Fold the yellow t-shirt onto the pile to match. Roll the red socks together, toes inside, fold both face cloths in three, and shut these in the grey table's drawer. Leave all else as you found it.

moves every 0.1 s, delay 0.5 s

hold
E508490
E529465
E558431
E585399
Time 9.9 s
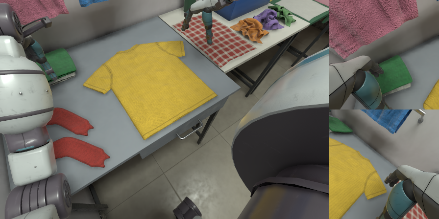C559 R532611414499600500430500571119t521486652i530630654m506630655e601471342 L384611363500600501570500429119t521513652i530370654m506370654e421622252 E456559

E600381
E599383
E581404
E552439
hold
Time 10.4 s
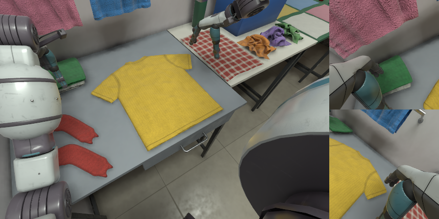C553 R548613409499600500436500577119t521486652i530630654m506630655e610472332 L395612371501600501564500423119t521513652i530370654m506370654e423623257 E461553

hold
hold
hold
hold
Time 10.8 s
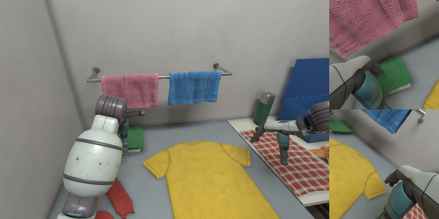C526 R612622374499600500471500596119t521486652i530630654m506630655e640482278 L457622397501600500529500404119t521513652i530370654m506370654e439633282 E483526

hold
E497501
E480505
E450511
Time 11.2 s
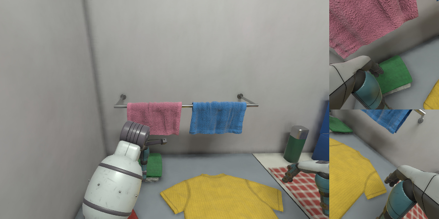C520 R625624362499600500480500598119t521486652i530630654m506630655e644484265 L473624400501600500520500402119t521513652i530370654m506370654e444635287 E489520

E415519
E384526
E365530
E361531
E374527
E403521
E440513
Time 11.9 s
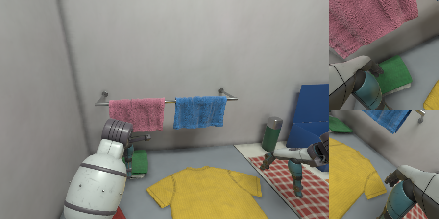C522 R604624380499600500466500594119t521486652i530630654m506630655e637483286 L448623395501600501534500406119t521513652i530370654m506370654e436634279 E480522

hold
hold
hold
hold
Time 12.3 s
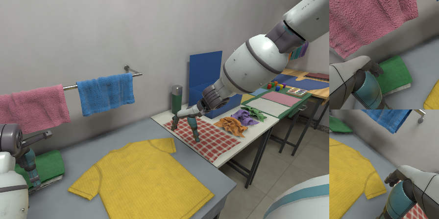C529 R511621413499600500422500563119t521486652i530630654m506630655e587481349 L369621345500600501578500437119t521513652i530370654m506370654e419632239 E449529

hold
hold
hold
B499497499
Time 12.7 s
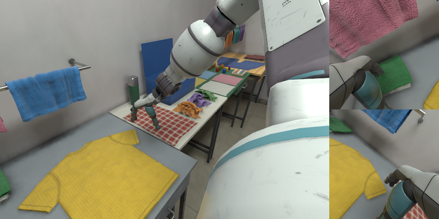C532 R473620412500600499411500546119t521486652i530630654m506630655e561480365 L348620316500600501589500455119t521513652i530370654m506370654e419631223 E437531

B496493497
B494487495
B491482493
B489477491
B486474489
B485470488
B483467487
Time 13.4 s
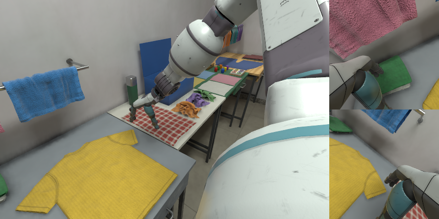C532 R473620412500600500411500545119t521486652i530630654m506630655e561480366 L348620315500600501589500455119t521513652i530370654m506370654e420631223 E437531

B482464486
B480462484
B480460484
B479460484
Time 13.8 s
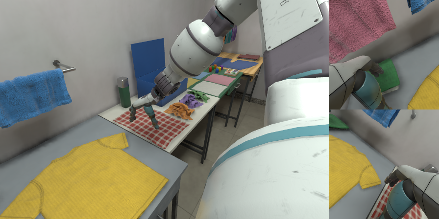C532 R472620412500600499411500545119t521486652i530630654m506630655e561480366 L348620315500600501589500455119t521513652i530370654m506370654e419631222 E437531

B479460484
B480461484
B481462484
B482464485
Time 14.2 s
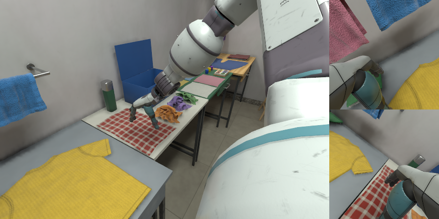C532 R472620412500600499411500545119t521486652i530630654m506630655e561480366 L348620315500600501589500455119t521513652i530370654m506370654e419631222 E437531

B483467487
B485470488
B487474490
B489478491
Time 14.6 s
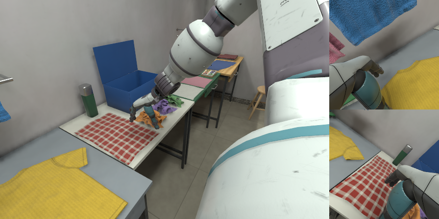C532 R472620412499600499411500545119t521486652i530630654m506630655e560480366 L348620315500600501589500455119t521513652i530370654m506370654e419631222 E437531

B491483493
B493487495
B496492497
hold
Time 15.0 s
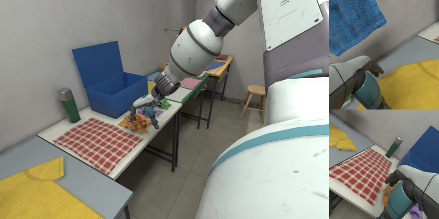C532 R472620411499600499411500545119t521486652i530630654m506630655e560480365 L348620315500600501589500455119t521513652i530370654m506370654e418631222 E437532

hold
hold
hold
hold
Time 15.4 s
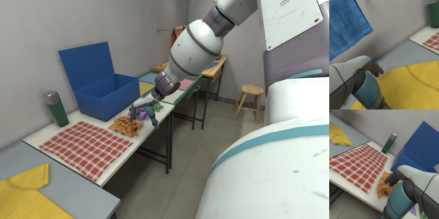C532 R472620411499600499411500545119t521486652i530630654m506630655e560480365 L348620315500600501589500455119t521513652i530370654m506370654e418631222 E437532

hold
E504500
E520498
E548495
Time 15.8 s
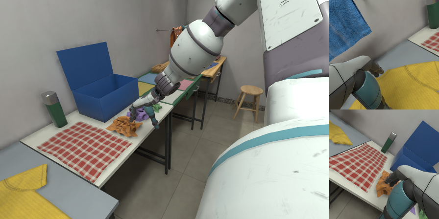C532 R472620412500600499411500545119t521486652i530630654m506630655e561480366 L348620315500600501589500455119t521513652i530370654m506370654e419631222 E437531

E581491
E613488
E639486
E657484
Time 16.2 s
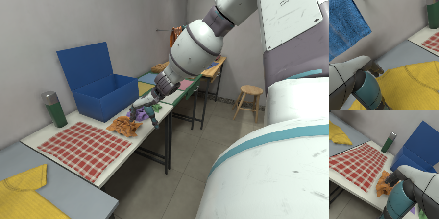C532 R473620412499600499411500545119t521486652i530630654m506630655e561480365 L348620316500600501589500455119t521513652i530370654m506370654e419631222 E437531

E666483
E665483
E653484
E633486
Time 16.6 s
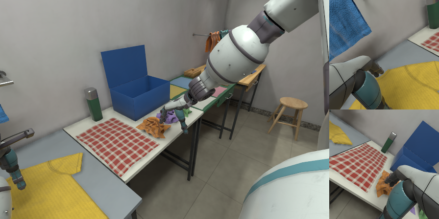C530 R520621412499600500425500567119t521486652i530630654m506630655e593480345 L375620351500600501575500434119t521513652i530370654m506370654e420631243 E452530

E604489
E569493
hold
hold
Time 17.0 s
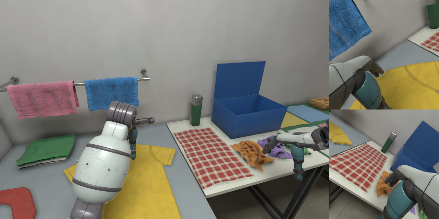C526 R626622361499600500481500598119t521486652i530630654m506630655e644482264 L474622401501600500519500402119t521513652i530370654m506370654e444633288 E489526

hold
hold
hold
hold
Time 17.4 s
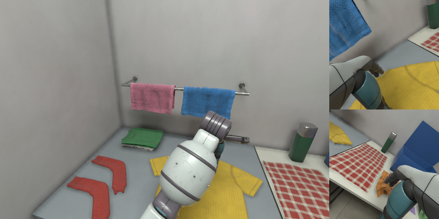C523 R673623286499600500529500596119t521486652i530630654m506630655e643483191 L557623392501600500471500404119t521513652i530370654m506370654e478634306 E517523

L499500501
L495501503500502500500t500497501i500503501m500504500e491500505
L490501505500505500500t500493501i500507501m500507500e482499510
L485501507500507500500t500490501i500510501m500510500e472497515
L483501509500509500500t500489500i500511500m500511500e466495518
L480502510500510500500t500490500i500510500m500511500e461493521
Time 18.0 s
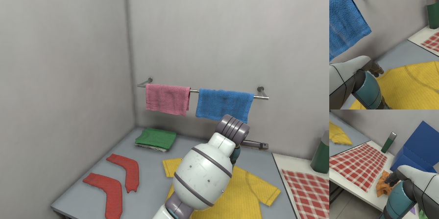C523 R676623276499600500534500594119t521486652i530630654m506630655e641483183 L566623388501600500466500406119t521513652i530370654m506370654e482634307 E520523

L477503512499511500500t500489500i500510500m500511500e456491521
L474504513499513499500t500489500i500510500m500511500e450487523
L471503515499515499500t500488500i500511500m500511500e451488519
L467504516499517499500t500489500i500511500m500511500e458492513
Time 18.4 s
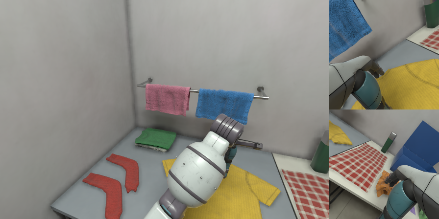C523 R676623276499600500534500594119t521486652i530630654m506630655e641483183 L563623390501600500460500408109t522507653i530378655m506377654e476633311 E520523

L466504517499517499500t500489500i500511500m500511500
L465504517500518500500t500490500i500511500m500511500
L466504517500518500500t500491500i500511500m500512500
L467504517499517500500t500491500i500506500m500505500
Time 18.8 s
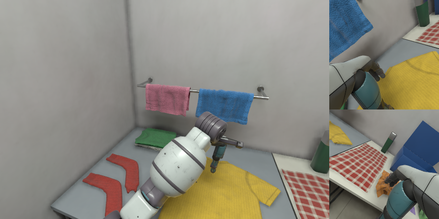C523 R676623276499600501534500594119t521486652i530630654m506630655e641483183 L554624394500600500447500415082t522494653i530391655m506390654e459630319 E520523

L469504516499515500500t500493500i500506500m500505500
L472503514499514500500t500498500m500503500
L475502512500513500500t500501500i500502500m500501500
L479502510500511500500t500496499i500504499m500502499
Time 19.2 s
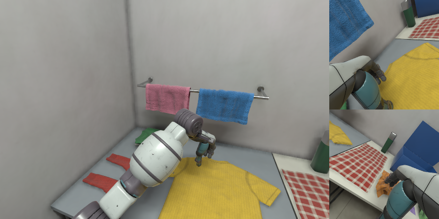C523 R676623276499600500534500594119t521486652i530630654m506630655e641483183 L541625401500600500428500430055t522480653i530405655m506404655e444627323 E520523

L482502509500509500500t500499500i500500499m500501500
L485501508499507500500t500498500i500501500
L488501506499506500500t500495499i500503499m500502500
L493501503t501489498i500507499m500504499
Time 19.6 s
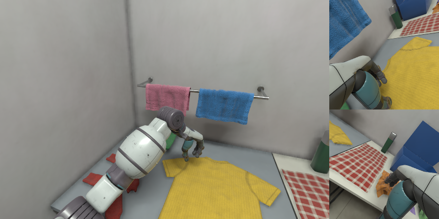C523 R676623276499600500534500594119t521486652i530630654m506630655e641483183 L529627407500600500415500448039t522472653i530413655m506412655e435624326 E520523

Lt499500500i500498500m499500500
L500500500500500500500t499504501m500499500
hold
hold
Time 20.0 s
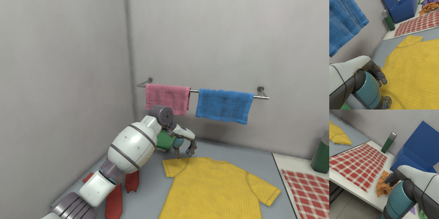C523 R676623276499600500534500594119t521486652i530630654m506630655e641483183 L521627411500600500408500460036t522471653i530415654m506413654e430621327 E520523

Lt500501500 E493509
E475532
E451563
E431588
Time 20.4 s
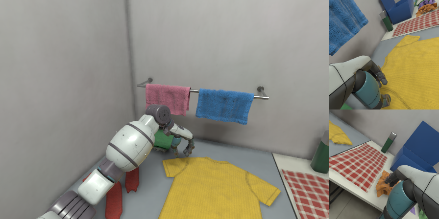C523 R676623276499600500534500594119t521486652i530630654m506630655e641483183 L519627411500600500407500463032t521467653i530416654m506415654e429620327 E520523

E427594
E441575
hold
hold
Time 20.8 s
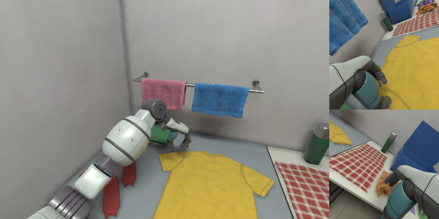C526 R674622284499600500530500595119t521486652i530630654m506630655e643481190 L511626412500600500409500459036t521470653i530414654m506414654e425619324 E518526

hold
hold
hold
hold
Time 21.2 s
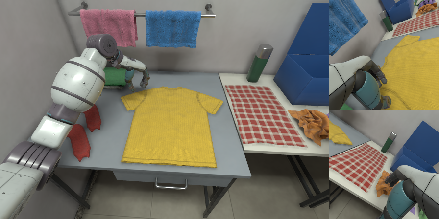C546 R652615332499600500503500600119t521486652i530630654m506630655e648474233 L461619410500600500424500436036t521470653i530414654m506414654e402612302 E502546

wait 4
R500500500501500501500
R501500500502501501500
R501500500502501501500
R501501500502501501500 L500500500
R500501500502500502500
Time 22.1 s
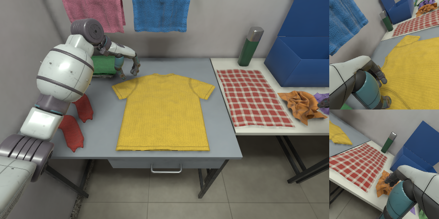C549 R649614338499600500499500600119t521486652i530630654m506630655e648474238 L454618409500600500426500433036t521470653i530414654m506414654e399611299 E500549

R499501501503501502500
R499501502504501503500
R498503501504501503500
R498503502504501503500
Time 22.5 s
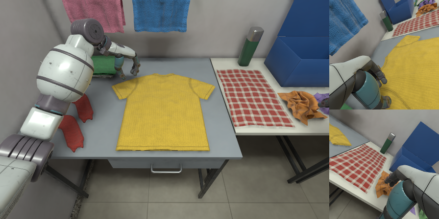C549 R649614338498600502500498600119t521486652i530630654m506630655e650476236 L454618409500600500426500433036t521470653i530414654m506414654e399611299 E500549

R496503503504500503500
R494503505504500503500
R492504506505500504500e515528482
R490504507505500504500e516533481
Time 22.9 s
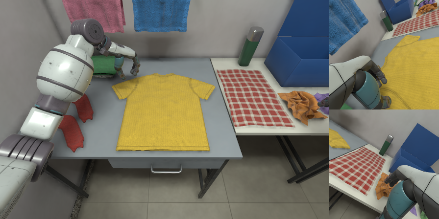C549 R648615339495600507501493600119t521486652i530630654m506630655e654480231 L454618409500600500426500433036t521470653i530414654m506414654e400611299 E500549

R488505508505500505500
R485505510505499505500
R481506512505499505500
R478507513505499505500e513542490
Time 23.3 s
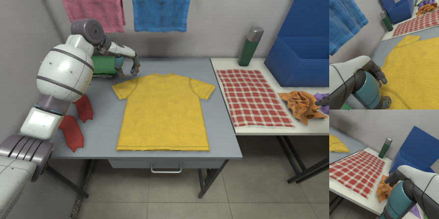C549 R646616340491599512502488599119t521486652i530630654m506630655e659488225 L454618409500600500426500433036t521470653i530414654m506414654e400611299 E500549

R475507515505498505500e513546491
R472507516505497506500e511547495
R469508517504497506500
R463509519504497506500
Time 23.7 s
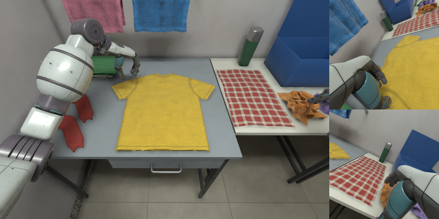C549 R641617344484597519503481598119t521486652i530630654m506630655e664500219 L454618409500600500426500433036t521470653i530414654m506414654e399611299 E500549

R458507521504496505500e505550509
R454508521503495505500e504551513
R449506521502494506500
R445505521502493506500
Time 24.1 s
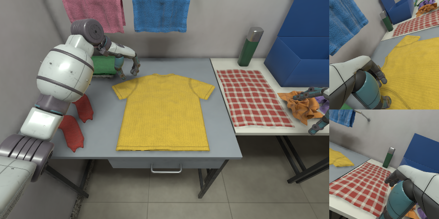C549 R630620350476594524501475597119t521486652i530630654m506630655e669518216 L454618410500600500426500433036t521470653i530414654m506414654e399611299 E500549

R440504521501492505500e495545529
R436502520501491504500e493541532
R431497519501489503500e490538537
R427497516501488503500e487535541
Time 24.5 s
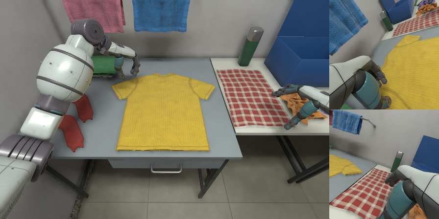C549 R612623358468591527498471596119t521486652i530630654m506630655e671537220 L454618409500600500426500433036t521470653i530414654m506414654e399611299 E500549

R426495512501487502500e485531542
R425495508501486501500e483527544
R425494504500485499500e481524545
R425493500500485498500e478519547
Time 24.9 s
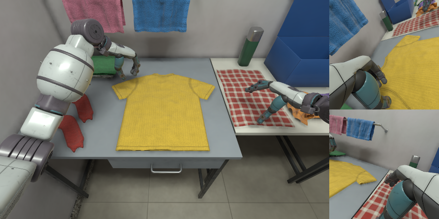C549 R587624366459588524488469594119t521486652i530630654m506630655e670554231 L454618409500600500426500433036t521470653i530414654m506414654e399611299 E500549

R425492496500484497500e476515548
R427493492501483496500e474511548
R429493488501482495500e473508547
R433492485501481495500e472503546
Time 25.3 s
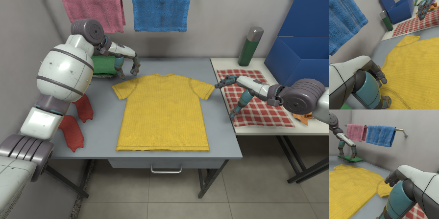C549 R558622370454587516471468590119t521486652i530630654m506630655e664567248 L454618409500600500426500433036t521470653i530414654m506414654e399611299 E500549

R436491482501481494500e471499545
R440491480502482494500e471496543
R444491479502482493500e471493541
R450492477502482493500e470491539
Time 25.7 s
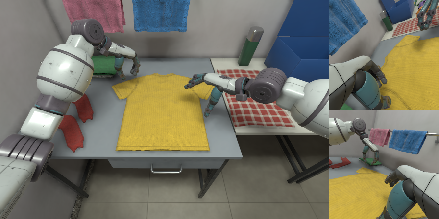C549 R528619367456590506450470581119t521486652i530630654m506630655e654574267 L454618409500600500426500433036t521470653i530414654m506414654e400611299 E500549

R454491477503483493500e471488536
R459493476503484493500e472487533
R463493476503484493500e472485531
R467494477503484492500e472485529
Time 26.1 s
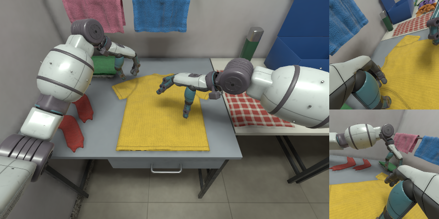C549 R503616359463593498429473565119t521486652i530630654m506630655e643574285 L454619409500600500426500433036t521470653i530414654m506414654e399611299 E500549

R471495478503485493500e473484526
R475496479503487493500e475484523
R479497480503488493500e477484520
R482497482503489493500e478485518
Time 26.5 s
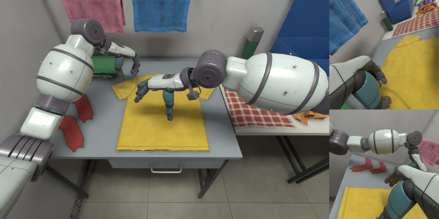C549 R484613348476597494412481543119t521486652i530630654m506630655e628568303 L454618409500600500426500433036t521470653i530414654m506414654e399611299 E500549

R485498484502490494500e481487515
R487498486502491495500e482488513
R489499488502492495500e483488512
R492499490502493496500e488489509
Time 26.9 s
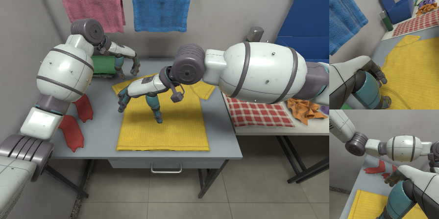C549 R475612341486599495404488526119t521486652i530630654m506630655e620564310 L454618409500600500426500433036t521470653i530414654m506414654e400611299 E500549

R494500491501494497500e489492507
R496499493501496497500e493494505
R497499495501497498500e493495504
R498500497
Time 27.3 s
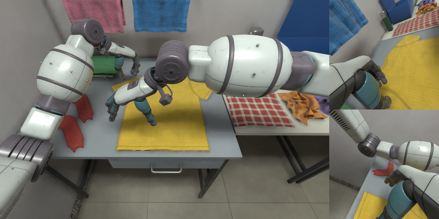C549 R469611334495600498401495512119t521486652i530630654m506630655e612558317 L454619409500600500426500433036t521470653i530414654m506414654e400611299 E500549

hold
hold
R497503500t500501500i500499500m500499500 L497501500500501500500
R495506500500499500500t500504501i500496501m500495500 L493503501500503500500
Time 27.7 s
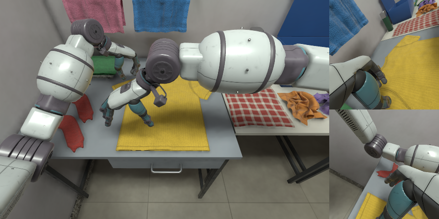C549 R467611331500600500400500505119t521486652i530630654m506630655e607555320 L454619410500600500426500433036t521470653i530414654m506414654e399611299 E500549

R493509500t500508501i500492501m500492500 L489504502500504500500
R492510500t500510501i500490501m500490500 L487505503500504500500
R491512500t500511500i500490500m500489500 L486506503500504500500
R490514500500499500500t500511500i500490500m500489500 L486508503500505500500
R490517500t500511500i500490500m500489500 L485510503500506500500
